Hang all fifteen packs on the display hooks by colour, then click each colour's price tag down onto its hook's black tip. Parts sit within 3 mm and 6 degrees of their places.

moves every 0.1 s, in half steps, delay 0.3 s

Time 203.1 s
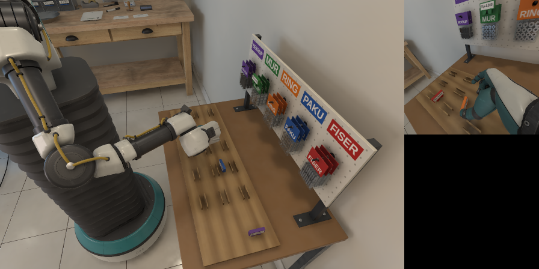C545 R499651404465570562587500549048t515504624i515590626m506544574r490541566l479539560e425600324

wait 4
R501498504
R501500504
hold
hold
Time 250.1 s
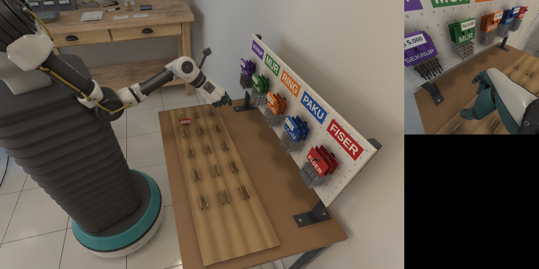C545 R520642439532582547573510433048t515504624i515590625m506544574r490540566l479539560e414619403

R454524481506462498500
R451520484507462496500
R448514488506462494500
R444510489508462493500
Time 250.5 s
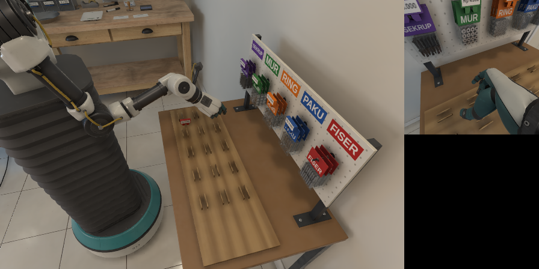C545 R512650435517581557589513456048t515504624i515590625m506544574r490540566l479539560e408624388

R443502491508462493500
R439500493510462491500
R439494494511464490500
R440492496510468491500
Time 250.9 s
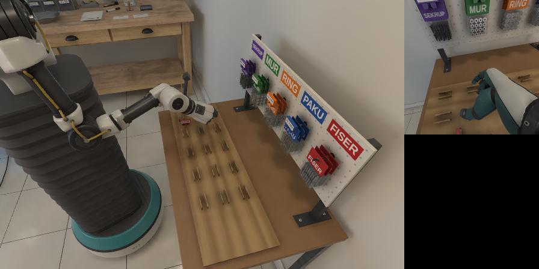C545 R502654433504577563598511481048t515504624i515590625m506544574r490540566l479539560e402625374

R447490498508472493500
R456492500508478493500
R468492500507484496500
R477494501505490496500
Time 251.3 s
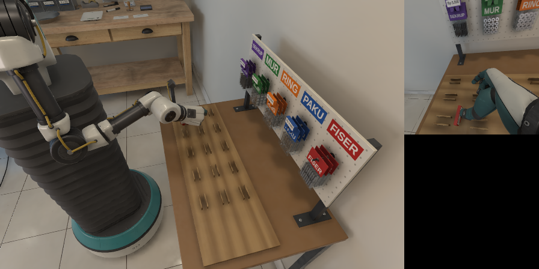C545 R489654431493573568600504506048t515504624i515590625m506544574r490540566l479539560e396623360

R486496502502492499500
R492498502502496499500
R496496501
hold
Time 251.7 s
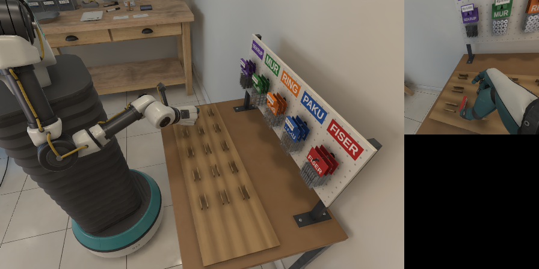C545 R482652431487571570598500518048t515504624i515590625m506544574r490540566l479539560e394621353

hold
hold
hold
R501498504
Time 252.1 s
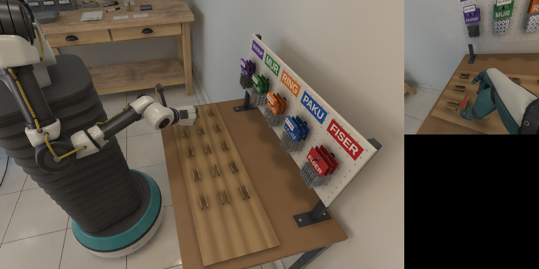C545 R481652431486570570598500519048t515504624i515590625m506544574r490540566l479539560e393621352

R502500506
hold
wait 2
R500506506
R499518511498500501500
